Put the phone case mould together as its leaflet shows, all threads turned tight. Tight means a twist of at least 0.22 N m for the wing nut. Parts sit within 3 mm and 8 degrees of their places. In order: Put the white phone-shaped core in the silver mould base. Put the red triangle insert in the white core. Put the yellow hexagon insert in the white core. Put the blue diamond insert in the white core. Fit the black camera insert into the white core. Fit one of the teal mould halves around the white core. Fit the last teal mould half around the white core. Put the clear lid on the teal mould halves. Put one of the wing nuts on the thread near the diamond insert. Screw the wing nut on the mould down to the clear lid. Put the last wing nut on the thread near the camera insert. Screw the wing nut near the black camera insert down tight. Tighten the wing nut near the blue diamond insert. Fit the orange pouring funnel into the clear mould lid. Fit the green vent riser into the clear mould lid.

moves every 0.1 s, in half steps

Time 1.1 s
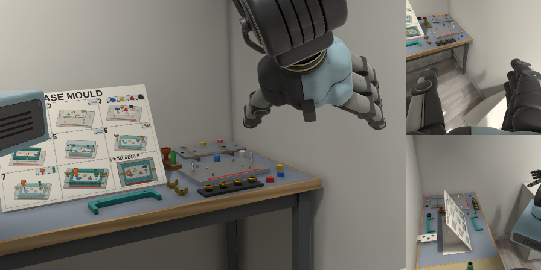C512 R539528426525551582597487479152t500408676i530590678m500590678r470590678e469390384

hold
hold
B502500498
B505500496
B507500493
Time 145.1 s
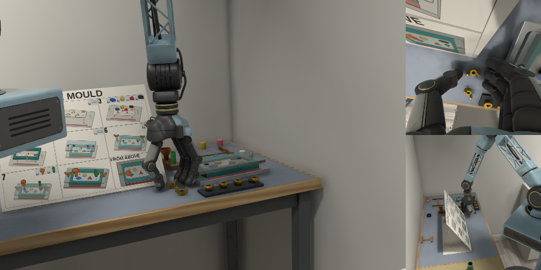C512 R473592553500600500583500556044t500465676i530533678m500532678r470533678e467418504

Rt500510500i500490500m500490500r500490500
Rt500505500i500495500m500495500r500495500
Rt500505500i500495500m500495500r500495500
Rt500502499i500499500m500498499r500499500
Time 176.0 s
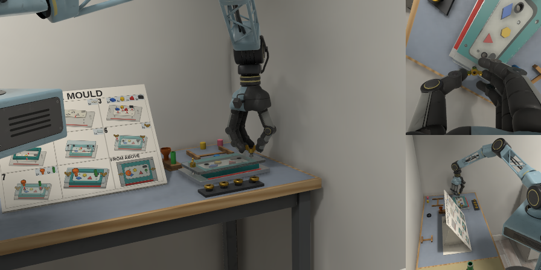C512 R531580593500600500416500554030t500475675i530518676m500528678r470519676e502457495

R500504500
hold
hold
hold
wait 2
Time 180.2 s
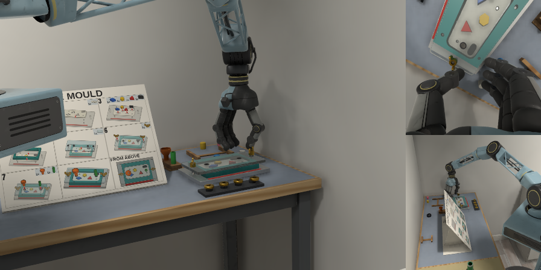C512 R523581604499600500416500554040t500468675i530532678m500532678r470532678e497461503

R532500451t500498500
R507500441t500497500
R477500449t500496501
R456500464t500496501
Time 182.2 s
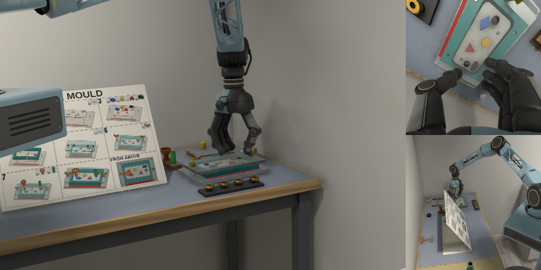C512 R519581595500600500416500554046t500462677i530532678m500532678r470532678e499453497

R507500555t500503500e486542537
R533500548t500504499
R552500521
R558502494t500501500
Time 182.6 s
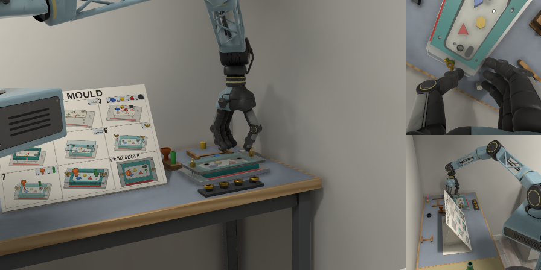C512 R523581604499600500416500554041t500468676i530532678m500532678r470532678e497461503

R548502464
R528502447
R497500443t500496501
R470500450
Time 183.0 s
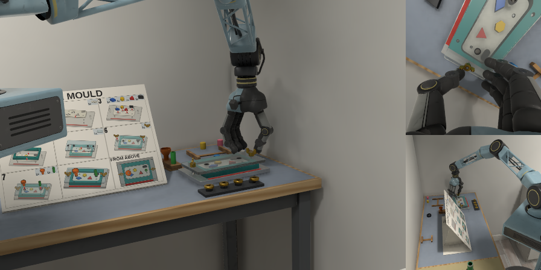C512 R529582596500600500416500554040t500468676i530532678m500532678r470532678e500458497

R449500473t500496500
R444500498t500498500e491480504
R452500529e484502522
R469500548e483522532
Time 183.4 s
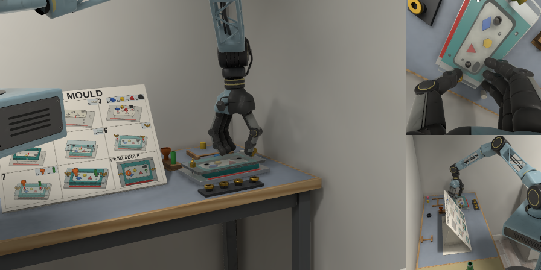C512 R519582594500600500416500554046t500462676i530532678m500532678r470532678e499453497

R499500558t500503499
R524500551t500504499
R546500527t500504499
R552502503t500502500
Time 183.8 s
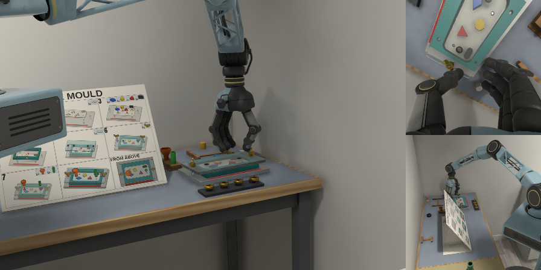C512 R522582604499600500416500554042t500467675i530532678m500532678r470532678e497460503

R540500491
hold
hold
Rt500497501
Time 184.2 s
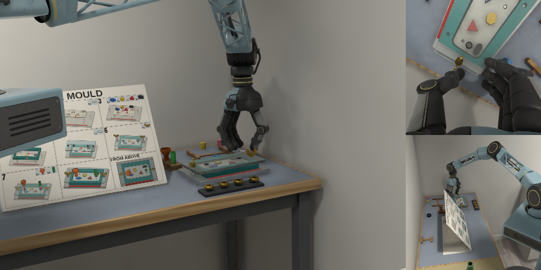C512 R526582603500600500416500554040t500469675i530532678m500532678r470532678e498462502

Rt500497501
R500500500t500496501
R500496500t500496501
R502488499500502500500t500496501
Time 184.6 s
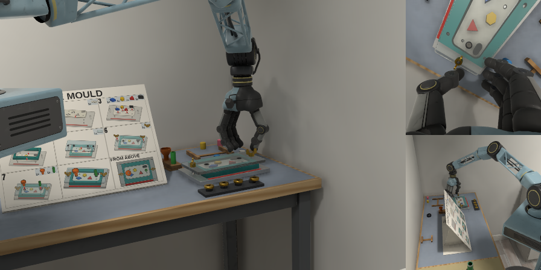C512 R526581603500600500416500554041t500467676i530532678m500532678r470532678e498462502

R501476497500504500500t500496501
R501468494500512500500
R502466492500522500500t500497500
R506468487500536500500t500504500i500496500m500496500r500497500
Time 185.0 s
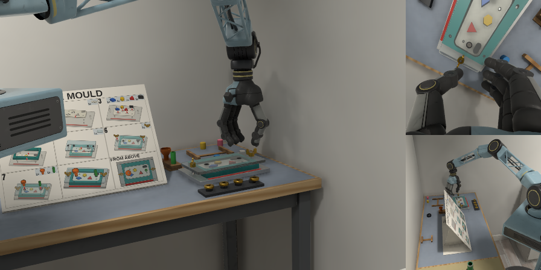C512 R527576602500600500421500561044t500464676i530532678m500532678r470532678e497457501

R506474484500548500500t500509499i500493500m500493500r500494500
R510482482500556500500t500513499i500490500m500490500r500491500e498474489
R509490480500560500500t500512499i500489500m500489500r500489500e498480494
R510498479500560500500t500504499i500498500m500498500r500499500e497482495
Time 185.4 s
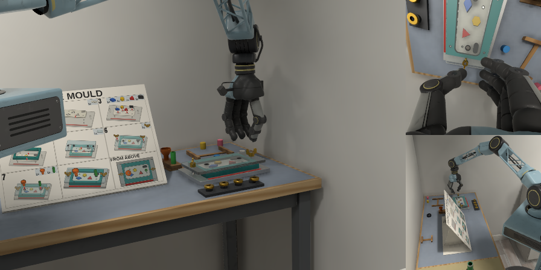C512 R529572598500600500448500586024t500475676i530523678m500522678r470523678e497452499

R509504480500560500500t500512496i500493498m500494498r500494498e494484499
R507512481500556500500t500502500i500497500m500498500r500498500e496490500
R508516483500552500500t500501500i500498500m500498500r500499500e497494502
R506516487500540500500t500510497i500494498m500493498r500494499e497496502
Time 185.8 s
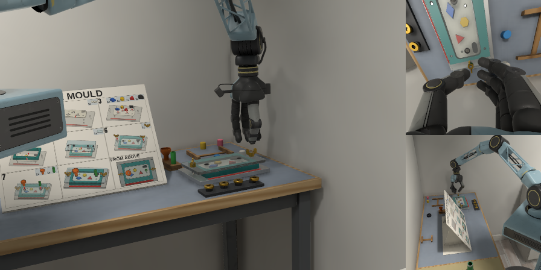C512 R530574595500600500485500599015t500480674i530518678m500519678r470520677e496449499

R503512491500526500500t500499501i500499500m500499500r500499500e499500503
R501508494500514500500t500502500i500498500m500499500r500499500
R501504497500506500500t500508497i500495499m500495499r500495499
Rt500497502i500502501m500502501r500500501
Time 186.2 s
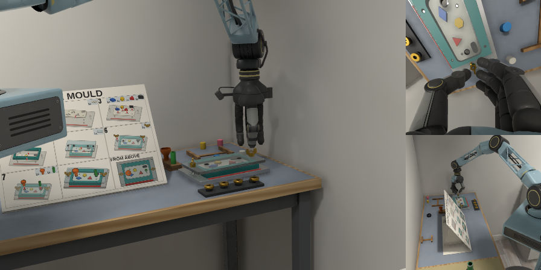C512 R531576593500600500499500600010t500483674i530516677m500516677r470518677e495449499

Rr500501501
R500500500
hold
hold
hold
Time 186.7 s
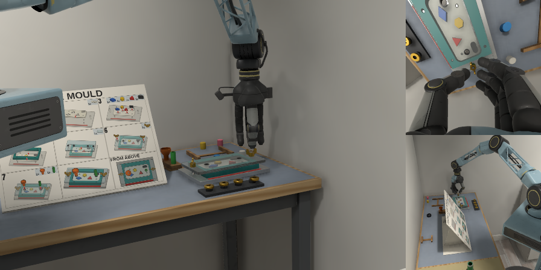C512 R531576593500600500499500600014t500481676i530518678m500518678r470518678e495449499

R500506500500508500500
R499514498500514500500
R499522498
R500524500
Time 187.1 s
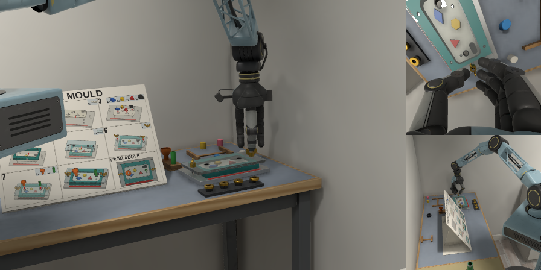C512 R531579593500600500505500600014t500480676i530518678m500518678r470518678e495450500

R502524499
R500522500
R500516500
R500508500500506500500t500502500i500498500m500498500r500499500
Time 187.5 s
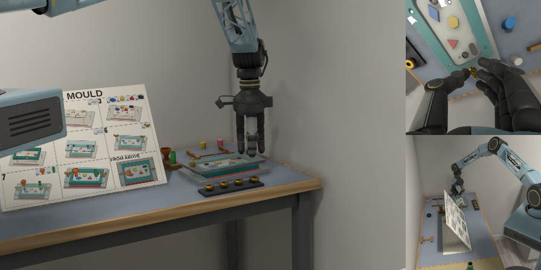C512 R531583593500600500505500600014t500480676i530518678m500518678r470518678e496453501

R500500500500538500500t500501500i500499500m500499500r500501500
R500500500500574500500t500509497i500496499m500496499r500496499
R498500501499594498500t500516493i500492497m500491497r500492497e477488520
R498500501501596497500t500520491i500490496m500489496r500490497
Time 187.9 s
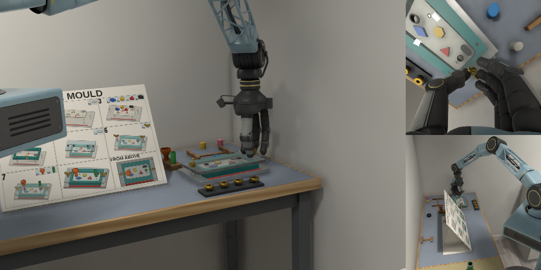C512 R531583593500600500545500589011t500483675i530514677m500517678r470514677e493451504

R499500503502598499500t500517493i500494498r500494498
R500498504502600499500t500514494i500497499r500497499
R502500506500602500500t500511495i500500501r500500501
R503500505502602499500t500509497i500502501m500491497r500502501
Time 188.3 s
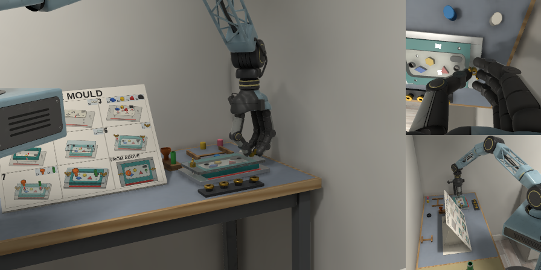C512 R530583593500600499592500540009t500485675i530508675m500517678r470509675e487449508

R503500505502602499500t500505498i500504501m500493497r500504501e474492519
R503500505501602497500t500502499i500505501m500495498r500505501
R504500502499602498500t500502499i500504501
R502500503501602497500m500496499r500503501
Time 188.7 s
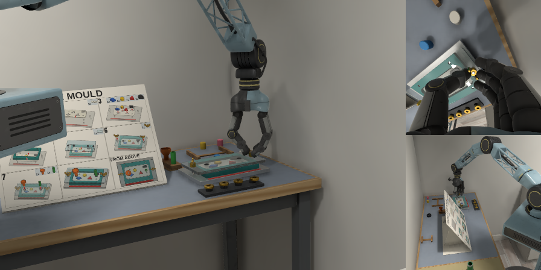C512 R530583593500600499596500471011t500483675i530512676m500517678r470513676e481447513

R504500502502602499500
R504500502502602499500
R504500502499600498500t500505498e474502522
R504498502499594498500m500495498r500499500
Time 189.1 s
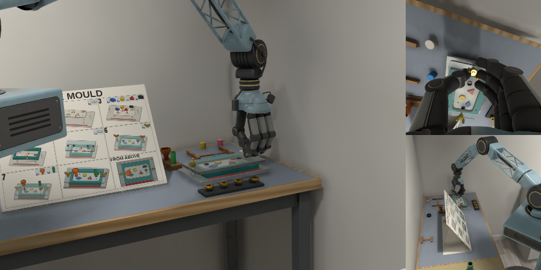C512 R530583593499600500554500416012t500482675i530513677m500517678r470514677e475447517

R504500502501584497500t500506498i500499500m500494498
R504498500502572499500t500507498r500498500
R504498500500562500500m500493498
R504498500500554500500
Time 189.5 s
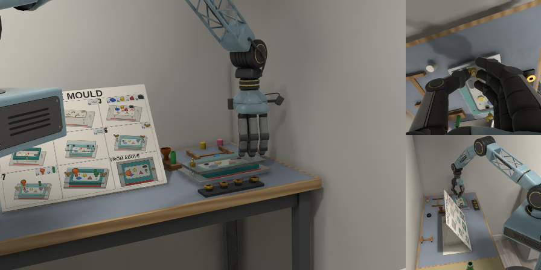C512 R530583593499600500505500400012t500483675i530513677m500518678r470513677e471447521

R504498500499542498500t500509497i500499500m500491497r500499499
R504498500499524498500
R503500498500510500500t500510496i500498499r500498499
hold
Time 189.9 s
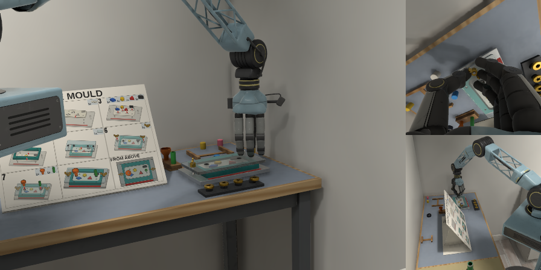C512 R530583594500600500486499401012t500484675i530512676m500519679r470512676e469447522

Rt500508497m500491497
Rt500507497r500501500
Ri500501501
Rm500492497
Rt500506498
hold
Rt500503499m500496499
Rt500500499m500500501
Rt500499500m500501500
Ri500501500r500501500
Rt500499500i500502500m500502500r500502500
Rr500501500
R504500500500478500500m500501500
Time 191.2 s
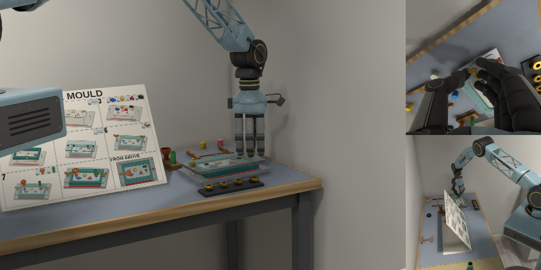C512 R530583593499600500485500401016t500482676i530513677m500521679r470513676e469447522

R504500500500442500500
R503496498500436500500
R502492496500464500500m500499500
R497484499500488500500
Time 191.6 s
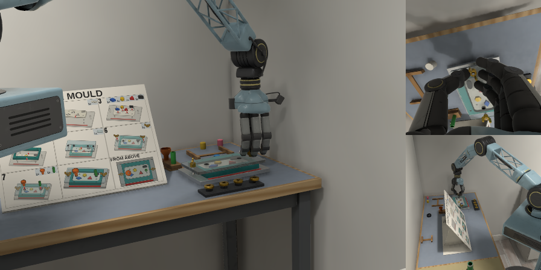C512 R531583593500600500518500402017t500481676i530514677m500521679r470513676e471446520

R496476498
R484470494500492500500i500501500m500499500
R466470484500484500500t500499500i500503501m500499500r500502501
R445476478500470500500i500503501m500498500r500504502e486444478
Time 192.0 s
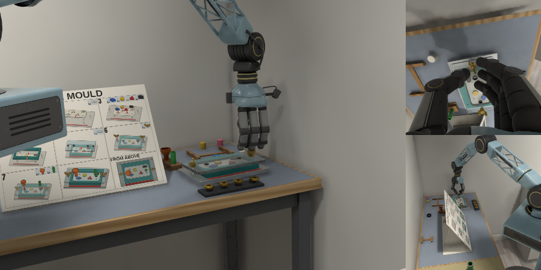C512 R528578592500600500524500403015t500481676i530515677m500520679r470513676e469440518

R434484471500458500500i500503501m500499499
R438494473500446500500m500499499r500503501
R449498480498438501500
R463500486498434501500
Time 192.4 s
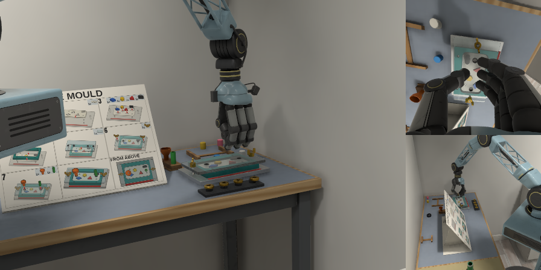C512 R517575587501600500551500414015t500480676i530517678m500518678r470517678e467430514

R475502490498432501500i500501500
R478500492498432501500
R478502495498432501500
R480504494501432502500e526496478
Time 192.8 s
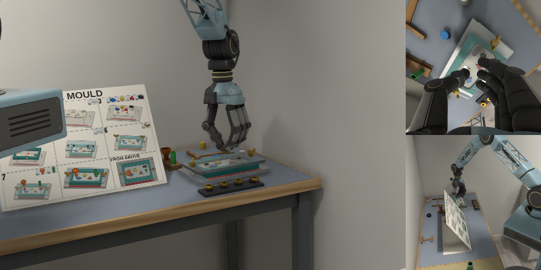C512 R511576585501600499588499453015t500480676i530518678m500518678r470518678e469428511

R480504494501430502500e528496477
R481502493500430500500e525496479
R478502495498432501500
R478502492498432501500
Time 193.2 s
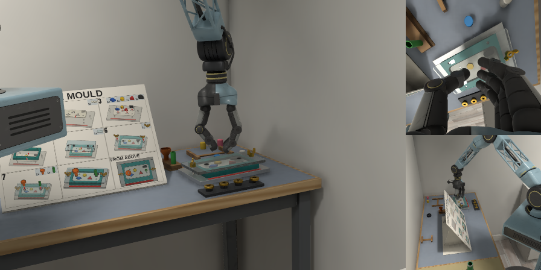C512 R506576584501600500600499500015t500480676i530518678m500518678r470518678e474427506

R480502494500432500500
R481502493500432500500
R478502495499430503500
R480502494499430503500
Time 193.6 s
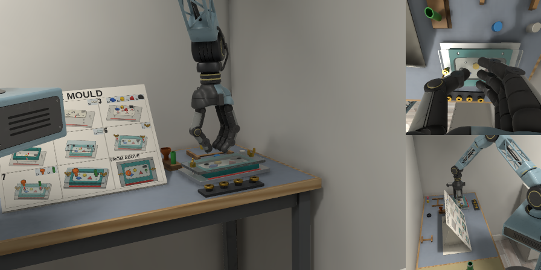C512 R502577583501600500588500547015t500480676i530518678m500518678r470518678e477427503

R481504493500432500500e525504479
R478504492500432500500
R480502494500432500500
R480502494498432501500
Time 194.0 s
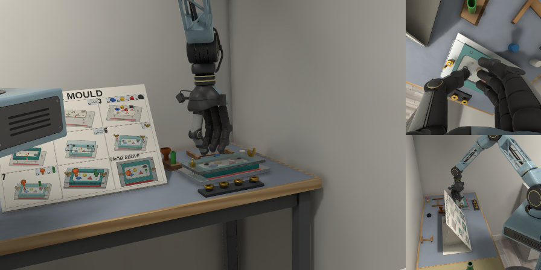C512 R498577582501600500556499583015t500480676i530518678m500518678r470518678e482427500

R480502494498432501500
R478502492500430500500
R481500489501430502500e525506477
R479498482501432502500e526504474
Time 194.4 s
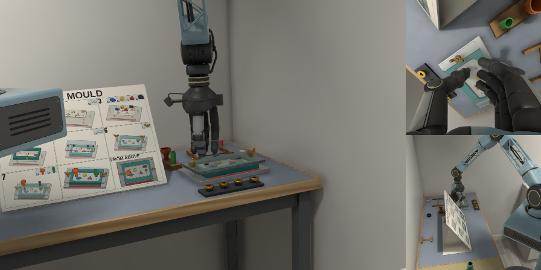C512 R495578580501600500517500599015t500480676i530518678m500518678r470518678e485428496

R480496480498432501500e525502472
R479496475498432501500
R480496472500432500500
R482496471500436500500
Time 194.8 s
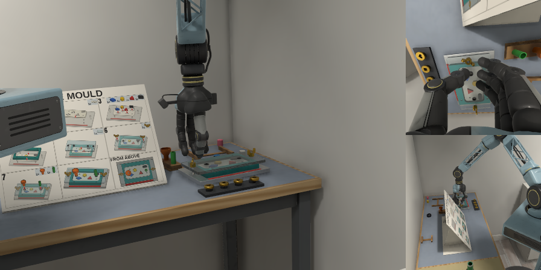C512 R490577575500600500464500593015t500480676i530518678m500518678r470518678e490428491

R482496476500442500500
R486496483498456501500
R491500487498470501500
R496498493498484501500e512506490
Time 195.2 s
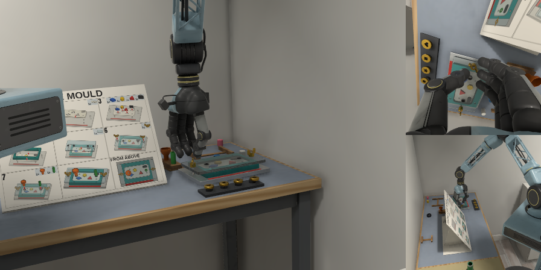C512 R487576571500600500435500576015t500480676i530518678m500518678r470518678e492427487

R498500497500494500500e509506492
Re505504497
hold
hold
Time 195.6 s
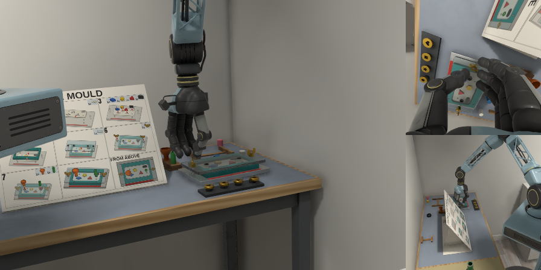C512 R487576571500600500433500574015t500480676i530518678m500518678r470518678e493428486

hold
hold
R499504503500468500500
R499510506500442500500
R499520503500452500500
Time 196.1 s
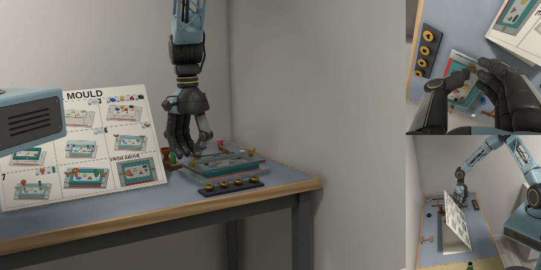C512 R487577571500600500424500565015t500480676i530518678m500518678r470518678e495430485

R500524500
R500524500500496500500
R500520500
R500514500
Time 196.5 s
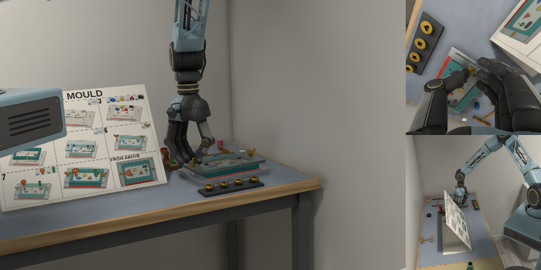C512 R487582572500600500415500552015t500480676i530518678m500518678r470518678e496434487

R500506500500508500500t500501500i500499500m500499500r500499500
R500502500500540500500i500501500m500501500r500500501
R500500500500574500500t500507498i500497499m500497499r500497499e476482518
R498498501500594500500t500512495i500494498m500494498r500494498
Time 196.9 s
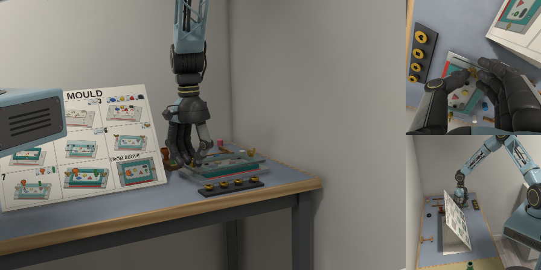C512 R487583572500600500431500572013t500481676i530518678m500518678r470517678e494432489

R500500500500600500500t500510496
R498498501502602499500t500511496r500496499e458472527
R497498502502604499500i500497499m500493498r500497499
R497498502500604500500t500511496
